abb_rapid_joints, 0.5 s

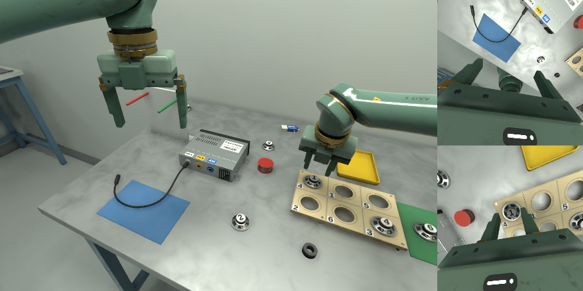R joints 114 31 -113 80 -115 84 -128, 633 -219 75, 24 -11 -96, -44 -90 -1, 43. L joints 126 31 -95 85 154 -125 102, 529 164 260, 0 0 -100, 6 -100 0, 110. Torso joints 262. Base. Camera 185 7 462, 80 7 -59, 8 -100 0
T_ROB_R: MoveAbsJ [113.7,30.5,-113.5,80.1,-115.3,84.1,-128.5], vmax, fine, tool0;
T_ROB_R: g_MoveTo 43.5;
T_ROB_L: MoveAbsJ [125.8,31.2,-94.5,85.0,154.4,-124.8,101.8], vmax, fine, tool0;
T_ROB_L: g_MoveTo 110.0;
Set_torso [261.7];
Set_base [0.0,0.0,0.0];

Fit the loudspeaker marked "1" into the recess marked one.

T_ROB_R: MoveAbsJ [110.2,30.3,-113.8,79.1,-116.5,80.9,-126.7], vmax, fine, tool0;
